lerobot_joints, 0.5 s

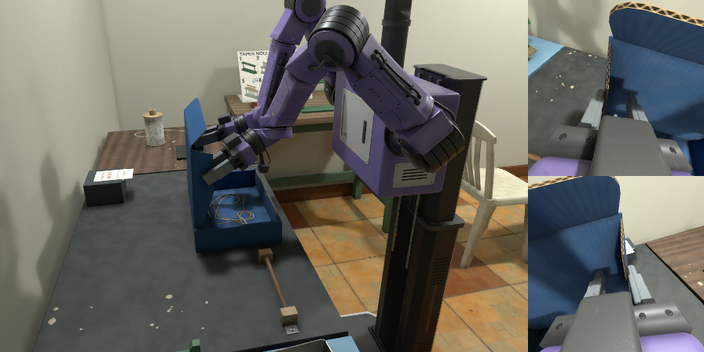R joints 155 -8 5 141 -3 69 -17, 523 -244 199, 95 -13 -29, -14 -99 -1, 43. L joints 139 -1 49 119 38 83 -69, 517 21 201, 87 15 -47, 17 -98 0, 42. Torso joints 714. Base. Camera 560 968 626, -18 -89 -42, -98 19 0
{"right_j1.pos": 155.3, "right_j2.pos": -8.4, "right_j3.pos": 5.1, "right_j4.pos": 141.2, "right_j5.pos": -3.0, "right_j6.pos": 69.4, "right_j7.pos": -17.1, "right_grip.pos": 46, "left_j1.pos": 138.9, "left_j2.pos": -0.7, "left_j3.pos": 49.2, "left_j4.pos": 118.8, "left_j5.pos": 38.4, "left_j6.pos": 82.9, "left_j7.pos": -68.9, "left_grip.pos": 45, "t1.pos": 714.1, "forward.pos": 0.0, "left.pos": 0.0, "turn_left.pos": 0.0}

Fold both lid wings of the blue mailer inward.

{"right_j1.pos": 153.3, "right_j2.pos": 1.6, "right_j3.pos": -14.5, "right_j4.pos": 140.5, "right_j5.pos": -47.6, "right_j6.pos": 75.3, "right_j7.pos": -11.0, "right_grip.pos": 46, "left_j1.pos": 142.9, "left_j2.pos": 14.6, "left_j3.pos": 40.1, "left_j4.pos": 132.7, "left_j5.pos": 18.6, "left_j6.pos": 67.4, "left_j7.pos": -64.9, "left_grip.pos": 45, "t1.pos": 714.1, "forward.pos": 0.0, "left.pos": 0.0, "turn_left.pos": 0.0}
